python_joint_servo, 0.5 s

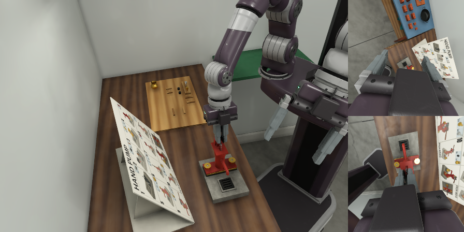R joints -6 12 32 94 14 37 -69, 450 -112 184, 8 16 -98, 90 -44 0, 12. L joints -6 11 -6 104 0 41 36, 518 142 402, 50 -5 -86, 42 -86 30, 94. Torso joints 694. Base. Camera 909 292 815, -43 -62 -66, -77 63 -8
right.servo_j([-0.112, 0.203, 0.561, 1.648, 0.247, 0.647, -1.197])
right.gripper.move(0.012)
left.servo_j([-0.103, 0.187, -0.104, 1.808, -0.001, 0.716, 0.624])
left.gripper.move(0.094)
torso.move(0.694)
base.move(0.000, 0.000, 0.000)

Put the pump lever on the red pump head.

right.servo_j([-0.109, 0.222, 0.561, 1.635, 0.243, 0.650, -1.195])
right.gripper.move(0.000)
